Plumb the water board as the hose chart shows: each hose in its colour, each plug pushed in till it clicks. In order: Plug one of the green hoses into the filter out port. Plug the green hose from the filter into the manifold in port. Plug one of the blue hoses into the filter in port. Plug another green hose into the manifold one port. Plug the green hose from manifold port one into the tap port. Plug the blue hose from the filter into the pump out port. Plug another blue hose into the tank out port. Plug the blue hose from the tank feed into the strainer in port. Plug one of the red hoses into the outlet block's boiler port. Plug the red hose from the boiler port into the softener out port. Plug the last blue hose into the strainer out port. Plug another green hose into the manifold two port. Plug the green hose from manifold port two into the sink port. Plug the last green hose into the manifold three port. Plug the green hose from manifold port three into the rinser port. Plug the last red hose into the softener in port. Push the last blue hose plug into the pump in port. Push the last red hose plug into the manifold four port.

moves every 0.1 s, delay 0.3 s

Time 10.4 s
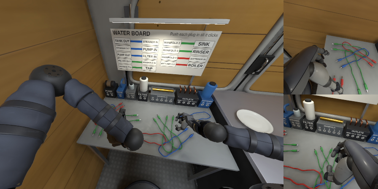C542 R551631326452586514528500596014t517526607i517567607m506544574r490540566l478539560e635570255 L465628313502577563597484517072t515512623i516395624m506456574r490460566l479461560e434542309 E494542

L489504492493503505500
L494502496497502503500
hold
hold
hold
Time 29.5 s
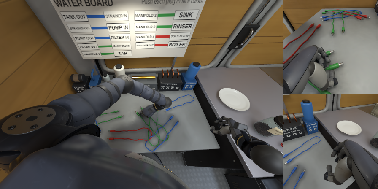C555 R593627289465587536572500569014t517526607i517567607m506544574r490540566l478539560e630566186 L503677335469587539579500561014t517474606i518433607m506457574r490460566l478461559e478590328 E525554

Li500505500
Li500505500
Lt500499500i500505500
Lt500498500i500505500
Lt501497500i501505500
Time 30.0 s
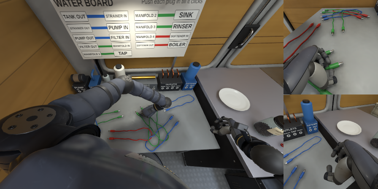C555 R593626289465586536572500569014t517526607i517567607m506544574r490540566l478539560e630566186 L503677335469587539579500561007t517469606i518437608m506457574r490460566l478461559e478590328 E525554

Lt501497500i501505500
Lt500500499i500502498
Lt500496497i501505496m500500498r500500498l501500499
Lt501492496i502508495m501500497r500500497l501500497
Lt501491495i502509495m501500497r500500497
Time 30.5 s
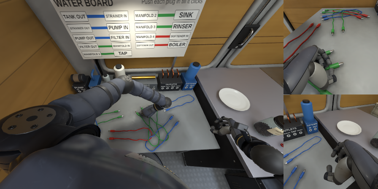C555 R593626289465586536572500569014t517526607i517567607m506544574r490540566l478539560e630566186 L503677335469587539579500561003t518467607i519442609m506457574r490460566l478461559e478590328 E525554

Lt500490495i501510495m500500497r500500497l501500497
Lt500492496i500509496m500500497r500500497
Lt500495497i501506497m500500497r500500497l500500498
Lt500496498m500500497r500500497l500500498
Li501505497m500500497l500500498
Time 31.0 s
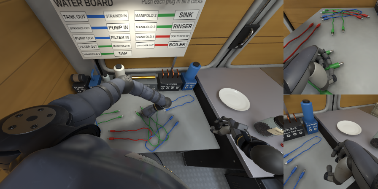C555 R593627289465586536572500569014t517526607i517567607m506544574r490540566l478539560e630566186 L503677335469587539579500561003t518467607i519442608m507457571r490460563l479461556e478590328 E525554

L500497500t500495497i501506497m500500497r500499498l500499498e502495502
L500486500t500494497i501507497m500500497r500499498
L499473501500501500500m500499498l500499499
L495463503500504499500i501507496r499499498l500499499
L491460507501508498500t500493496m500499499
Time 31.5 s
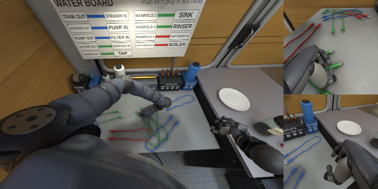C555 R593627289465587536572500569014t517526607i517567607m506544574r490540566l478539560e630566186 L503676335469587540579500561003t518467607i518442608m507457565r490460558l479460553e478588329 E525554

L482469514501516497500t501492496i502508495r500499499l500499499
L474481519501523495500t501491495i502509494r500498499
L470492522500525494500t501490495i502510494e462474513
L471501525499525494500
L475508530499522495500t501489494
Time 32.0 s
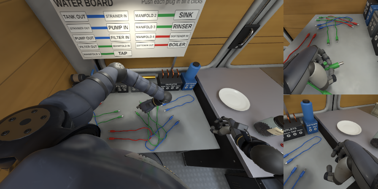C555 R593627289465586536572500569014t517526607i517567607m506544574r490540566l478539560e630566186 L497658340482587545589496545003t518467607i519442608m507455563r490458556l478459551e463574338 E525554

L481512534498517497500i502511494
L488514535498510498500t501487493i502512493
L493515532498505499500t501486492i502513492
L496515527
L499511521
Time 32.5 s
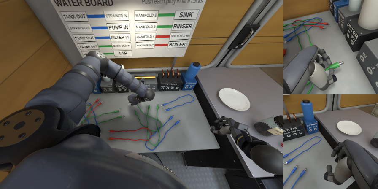C555 R593626289465586536572500569014t517526607i517567607m506544574r490540566l478539560e630565186 L486660354507589546599487509003t518467607i519442608m507455563r490457556l478458551e449567341 E525554

L500506511
hold
hold
hold
hold
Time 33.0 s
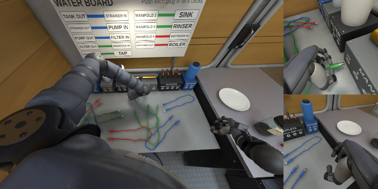C555 R593626289465587536572500569014t517526607i517567607m506544574r490540566l478539560e630565185 L484667367510589544599487504003t518467607i521443608m507455563r490457556l478458551e448569340 E525554

L499499503498496499500
L499499506496493500500
L499500507497495500500
L500500506
L499500506
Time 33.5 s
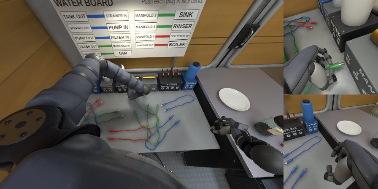C555 R593626289465586536572500569014t517526607i517567607m506544574r490540566l478539560e630565186 L484666368510590543599486507003t518467607i521443608m507455563r490457556l478458551e448569340 E525554

L499500506
hold
hold
hold
Lt504486492
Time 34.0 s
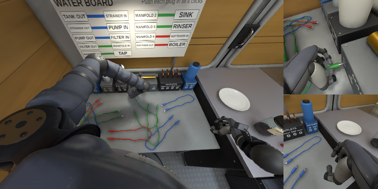C555 R593626289465586536572500569014t517526607i517567607m506544574r490540566l478539560e630565186 L483667371508591541598486512003t517467607i521442608m507455563r490457556l478458551e448569340 E525554

hold
hold
L500500498
L500500495
L500500497498499500500
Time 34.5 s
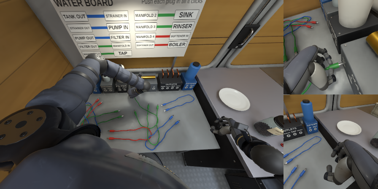C555 R593626289465586536572500569014t517526607i517567607m506544574r490540566l478539560e630565186 L484667371508591541598486512003t517466607i521442609m507455563r490457556l478458551e448570340 E525554

L499500500496499500500
L500500502
L500500502
L500500503
L499499505
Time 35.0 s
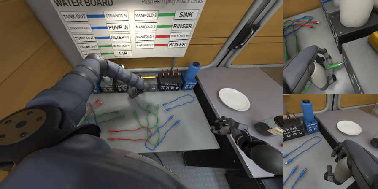C555 R593626289465586536572500569014t517526607i517567607m506544574r490540566l478539560e630565186 L483667370507592538598487513003t517467607i521442609m507455563r490457556l478458551e448570340 E525554

hold
L500499503
hold
hold
L500500500
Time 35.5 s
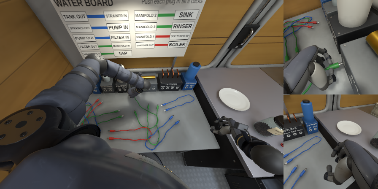C555 R593626289465586536572500569014t517526607i517567607m506544574r490540566l478539560e630565186 L483667371507592538598487513003t517467607i521442609m507455563r490457556l478458551e448570340 E525554

L500500497
L500500496503501500500
L501500498506502500500t505486492
L501499500505502500500
L500499501
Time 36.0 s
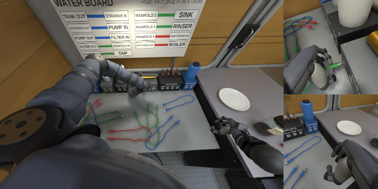C555 R593626289465587536572500569014t517526607i517567607m506544574r490540566l478539560e630565185 L483667370508592539598487513003t517467607i521442609m507455563r490457556l478458551e448570340 E525554

L500500504
L500500505
L500500504
hold
hold
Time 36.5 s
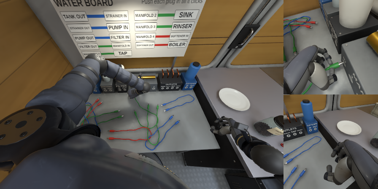C555 R593626289465586536572500569014t517526607i517567607m506544574r490540566l478539560e630565186 L484667371508590543599486510003t520467607i521442609m507455563r490457556l478458551e448570340 E525554

hold
L499499502495500500500e501495501
L499499500490500499500
L499500501492499499500
L498502503
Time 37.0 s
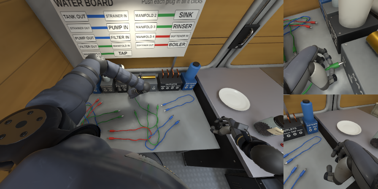C555 R593626289465586536572500569014t517526607i517567607m506544574r490540566l478539560e630565186 L484667371508590542599486510003t519467607i521442609m507455563r490457556l478458551e448570340 E525554

hold
L499502502
hold
L500502502
L501500502
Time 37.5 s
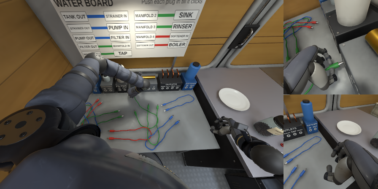C555 R593626289465586536572500569014t517526607i517567607m506544574r490540566l478539560e630566186 L483667371509594534598486512003t520467607i521442609m507455563r490457556l478458551e448569341 E525554

L501499502
L502497502
L502496502
L502495502
L501496503
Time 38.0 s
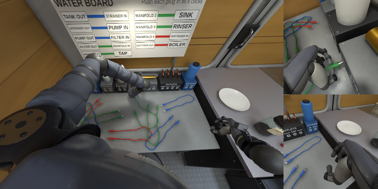C555 R593626289465586536572500569014t517526607i517567607m506544574r490540566l478539560e630566186 L484668371509594534598487512003t520467607i521442609m507455563r490457556l478458551e448569340 E525554

L500497503
L500497502
L499499502
L498501502
L498502502
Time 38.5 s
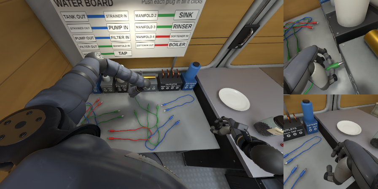C555 R593626289465586536572500569014t517526607i517567607m506544574r490540566l478539560e630566186 L484666371509594534598487512003t520467607i521442609m507455563r490457556l478458551e448568341 E525554

L498503502
L499503503
L500501504
L500500504
hold
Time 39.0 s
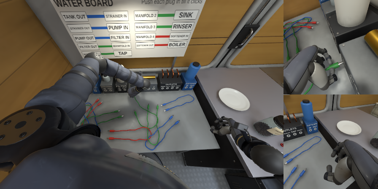C555 R593626289465586536572500569014t517526607i517567607m506544574r490540566l478539560e630566186 L484667371509594534598487512003t520467607i521442609m507455563r490457556l478458551e448569341 E525554

hold
L500500500
L500500497501501500500
L500501497508504500500
L500500498514507501500
L500500500510505500500
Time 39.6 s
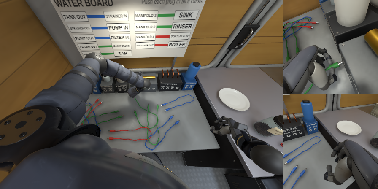C555 R593626289465586536572500569014t517526607i517567607m506544574r490540566l478539560e630566186 L484667371509594534598487512003t520467607i521442609m507455563r490457556l478458551e448569341 E525554

L500500502
L499500503
L499500505500500501500
hold
hold
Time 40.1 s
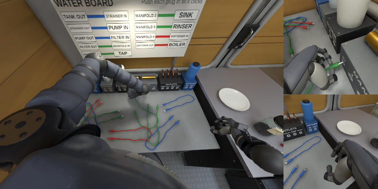C555 R593626289465586536572500569014t517526607i517567607m506544574r490540566l478539560e630566186 L484667371511588546599486503003t520467607i521442609m507455563r490457556l478458551e448569340 E525554

hold
hold
L500499500
L500499497499500499500
L499502497491499499500
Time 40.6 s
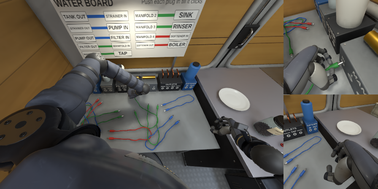C555 R593626289465586536572500569014t517526607i517567607m506544574r490540566l478539560e630566186 L484667372511588546599486503003t520467607i521442609m507455563r490457556l478458551e448569340 E525554

L499503499485498500500
L499502502489498500500
L499501503
L499500503
L500499504
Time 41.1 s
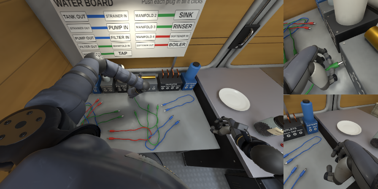C555 R593626289465587536572500569014t517526607i517567607m506544574r490540566l478539560e630566186 L484668371511594533599486507003t520467607i521442609m507455563r490457556l478458551e447569340 E525554

L500499504
hold
hold
L500500500
L500499497
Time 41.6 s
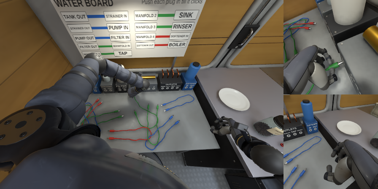C555 R593626289465586536572500569014t517526607i517567607m506544574r490540566l478539560e630566186 L483668372510594532599487507003t520467607i521442609m507455563r490457556l478458551e447569341 E525554

L500498497503501500500
L501497499506503500500
L501497500
L500499502
L500500504
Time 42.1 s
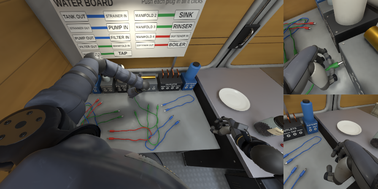C555 R593627289465587536572500569014t517526607i517567607m506544574r490540566l478539560e630566185 L483667370511593535599486505003t520467607i521442609m507455563r490457556l478458551e447569340 E525554

L500500504
L500500504
hold
hold
L500499504
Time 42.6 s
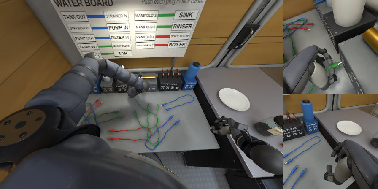C555 R593626289465586536572500569014t517526607i517567607m506544574r490540566l478539560e630566186 L484667372511592537599486504003t520467607i521442609m507455563r490457556l478458551e447569341 E525554

L500498503
L500491496
L500483488501500500500
L500480474502500502500e497486502
L498481464503499504500e501488502
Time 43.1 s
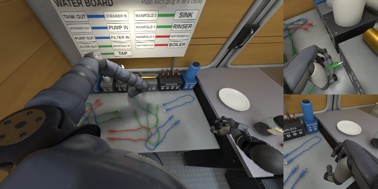C555 R593626289465586536572500569014t517526607i517567607m506544574r490540566l478539560e630566186 L484666371511592537599486504003t520467607i521442609m507455563r490457556l478458551e447568340 E525554

L496490458506499506500
L494500456508499509500
L494506464507500508500
L496507475505500506500
L498504487
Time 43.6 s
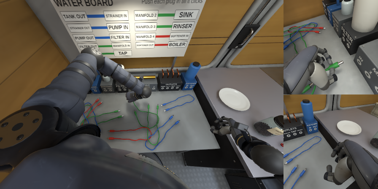C555 R593626289465586536572500569014t517526607i517567607m506544574r490540566l478539560e630565186 L482658352503589546600495504003t520467607i521442609m507455563r490457556l478458551e449565341 E525554

L499501496
hold
L500500500500500500500
L500501500
L500508500
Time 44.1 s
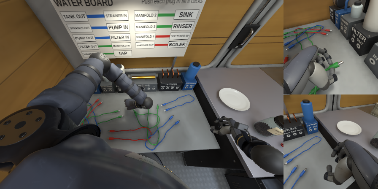C555 R593626289465586536572500569014t517526607i517567607m506544574r490540566l478539560e630565186 L480660345498587550600500504003t520467607i521442609m507455563r490457556l478458551e452569340 E525554

L500514500
L500517500
L500518500
L500518499
L500518500
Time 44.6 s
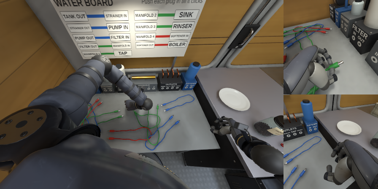C555 R593626289465587536572500569014t517526607i517567607m506544574r490540566l478539560e630565186 L480665345498587550600500504003t520467607i521442609m507455563r490457556l478458551e454572339 E525554

L500517500
L500515499500500500500
L499509500
L499503500
hold
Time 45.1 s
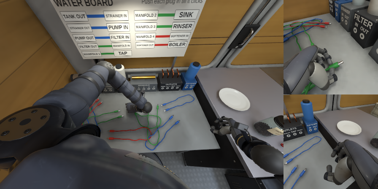C555 R593626289465587536572500569014t517526607i517567607m506544574r490540566l478539560e630565186 L480674345498587550600500504003t520467607i521442609m507455563r490457556l478458551e456578338 E525554

hold
hold
hold
Lt502489494i500511493
Lt501496498i500504498
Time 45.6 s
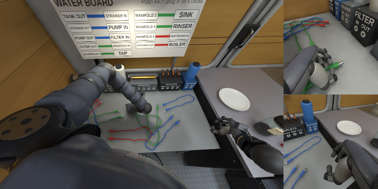C555 R593626289465586536572500569014t517526607i517567607m506544574r490540566l478539560e630565186 L480675345498587550600500504003t520467607i521442609m507455563r490457556l478458551e456579337 E525554

L500499500t500501500i500499500
Lt500502500i500498500
Lt500504500i500496500
Lt499507502i499491500m500501503r500501502l500501501
Lt497513500i497484499m500500506r500503503l501503503
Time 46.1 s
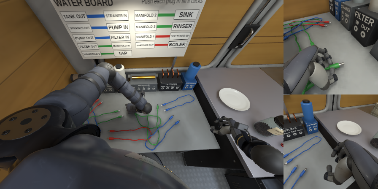C555 R593626289465586536572500569014t517526607i517567607m506544574r490540566l478539560e630565186 L480675345498587550600500504004t521467607i522442609m507455563r490457556l478458551e456579337 E525554

Lt497510500m500500506r500501505l501502505
Lt497506500i496493499m500500506r500501503
Lt498502499m500501505r500500502l500500502
Lm500501504r500500502l500500502
Lr500500502
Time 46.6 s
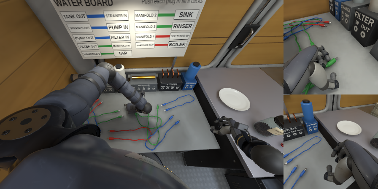C555 R593626289465587536572500569014t517526607i517567607m506544574r490540566l478539560e630565186 L480675345498587550600500504026t517481607i518425608m507456570r490459561l479461555e456579337 E525554

Lr500500502l500500502
Lr500500502
L500498500t500499500r500501503l501500502
L500489499r500500502
L500479497t500497500i500504500r500500502
L500472491t500499500i500501500
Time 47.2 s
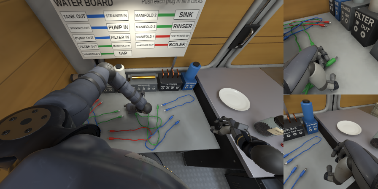C555 R593626289465586536572500569014t517526607i517567607m506544574r490540566l478539560e630565186 L480675345498587550600500504026t516482606i517425608m507457574r490459565l478461558e456579337 E525554

L500469485t500497500i500503499m500500499r500500499l500500499
L500474483t500498500i500503500m500500501r500501500l500500501
L500482485t501497500i501505500m500500501l500500501
L500491492t501496500r500500501
hold
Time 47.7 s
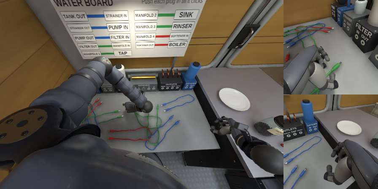C555 R593626289465586536572500569014t517526607i517567607m506544574r490540566l478539560e630565186 L480661339498587550600500504021t516478606i517429607m507457574r490460566l479461559e453572340 E525554

L500500500t501497500
Lt500498499i500504499m500500499r500500499l500500499
L501500499t500499500i500500501
L505501492500497500500t500498499i500504499
L514502477500492499500t500500501i500499501e520510496
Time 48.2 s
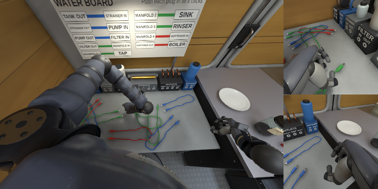C555 R593626289465587536572500569014t517526607i517567607m506544574r490540566l478539560e630565185 L480658337498587550600500504014t517474606i518432607m506457575r490460566l479461560e453571340 E525554

L524502460500487499500m500500501r500500501
L527500453500485500500
L520499463500489501500t500501500
L509499482500495501500
hold
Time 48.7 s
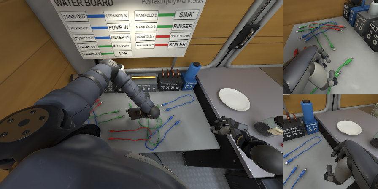C555 R593626289465587536572500569014t517526607i517567607m506544574r490540566l478539560e630565185 L488659324492587549598499518013t517473607i518434608m507457574r490460566l479461559e461575338 E525554

L499500500
hold
L500500501
L498506508500498500500
L495514516500496500500
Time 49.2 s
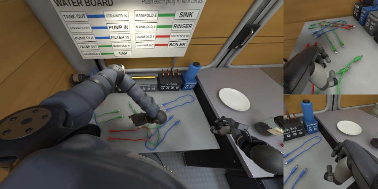C555 R593626289465587536572500569014t517526607i517567607m506544574r490540566l478539560e630565185 L491659317487586549597500525013t517473606i518433608m507457575r490460566l479461559e468581335 E525554

L493521522499495500500
L493524524499495499500
L495524518500497499500
L497521509
L499518503500500500500
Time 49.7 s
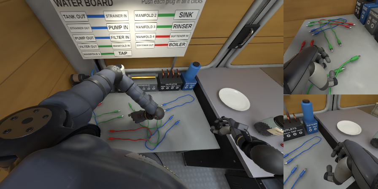C555 R593626289465587536572500569014t517526607i517567607m506544574r490540566l478539560e630565185 L489667326484587547595500532013t517473606i518433608m507457575r490460566l479461559e464583335 E525554

L500516501
L500510500
hold
L500500500
Lt500495500i500505500
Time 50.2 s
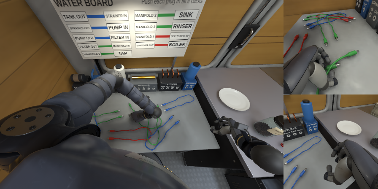C555 R593626289465586536572500569014t517526607i517567607m506544574r490540566l478539560e630565186 L488677328483587547594500533013t517473606i518433608m507457575r490460566l479461559e465587333 E525554

hold
Li500505500
Li501505500
Lt501498500i501505500
Lt500498500i500500499
Lt500497500
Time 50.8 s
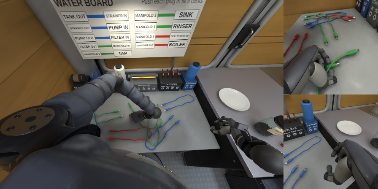C555 R593626289465586536572500569014t517526607i517567607m506544574r490540566l478539560e630565186 L488677328484587547594500533006t517469606i518438608m507457575r490460566l479461559e465588333 E525554

Lt500496500
Lt500501499i500501500
Lt501498498i501504499m500500498r500500498l500500499
Lt500498498i501505498m500500497r500500497l501500497
Lm500500497r500500497
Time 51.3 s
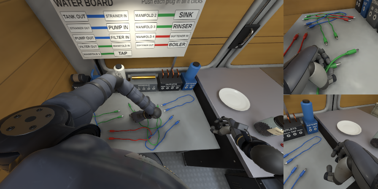C555 R593626289465586536572500569014t517526607i517567607m506544574r490540566l478539560e630565186 L488677328484587547594500533003t518466607i518439607m507457575r490460566l479461559e465588333 E525554

Lt500496498m500500497r500500497l501499497
Li500504498m500500497r500500497
Lm500500497r500500497l500500498
L500494500t500494497i501506497m500500497r500500497l500500498
L500481500t500493497i501507497m500500497r500500497l500500498
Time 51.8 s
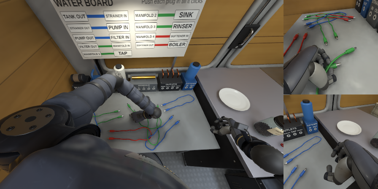C555 R593626289465586536572500569014t517526607i517567607m506544574r490540566l478539560e630565186 L488677328484587547594500533003t518466606i518441607m507457570r490460562l479460556e465588333 E525554

L499469503m500500497l500499498
L498460508500503498500t501492496i502508496m500500497r500499498l500499498
L496461520500508496500t501491496i502509496e481465514
L493475538499514493500t501490495i502509495m500499498l500499499e474465512
L491491550499517492500t501489495i501510495r499499499e469472508
